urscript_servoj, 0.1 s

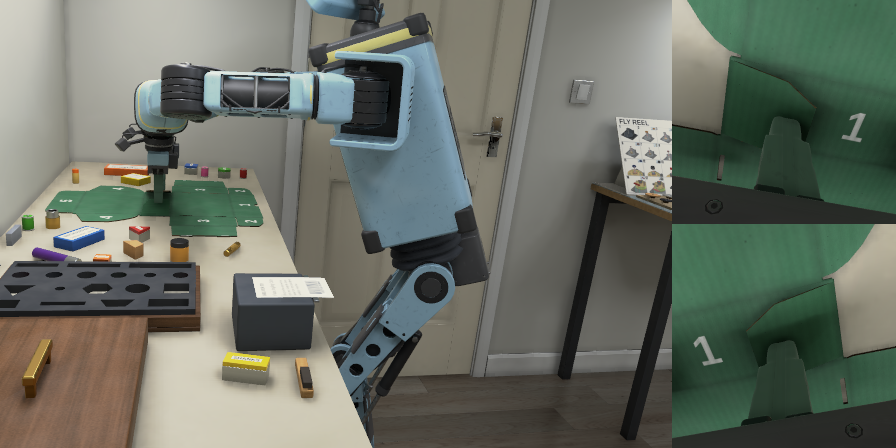R joints 106 6 -100 54 93 -78 25, 604 -48 33, -1 1 -100, 40 -92 -1, 0. L joints 110 17 -104 77 92 -74 84, 552 74 34, 1 -2 -100, 41 -91 2, 0. Torso joints 449. Base. Camera -107 1436 434, 15 -95 -28, -98 -18 9
servoj([1.8562, 0.1001, -1.7417, 0.9390, 1.6161, -1.3686, 0.4288]) # right
rq_move(255) # right
servoj([1.9214, 0.2934, -1.8238, 1.3449, 1.6080, -1.2930, 1.4679]) # left
rq_move(255) # left
set_torso([0.449])
set_base([0.000, 0.000, 0.0000])

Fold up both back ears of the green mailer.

servoj([1.8401, 0.0916, -1.7426, 0.9262, 1.6070, -1.3585, 0.4269]) # right
servoj([1.9053, 0.2848, -1.8270, 1.3312, 1.5968, -1.2809, 1.4674]) # left
set_base([0.000, 0.000, 0.0001])
